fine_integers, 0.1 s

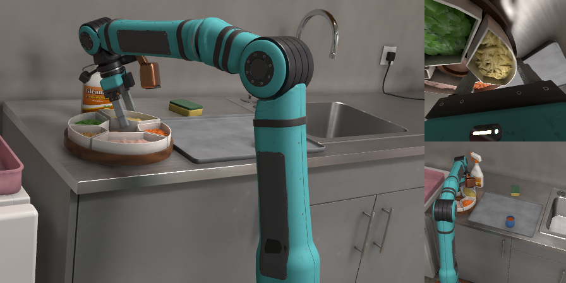R 614 275 57, -16 -39 -91, 92 -39 0, 84. Camera -862 567 511, 89 -33 -31, -30 -95 14
61359,27508,5747,23802,15747,-5213,8371

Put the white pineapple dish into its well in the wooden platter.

61320,27465,5093,23801,15750,-5220,7353
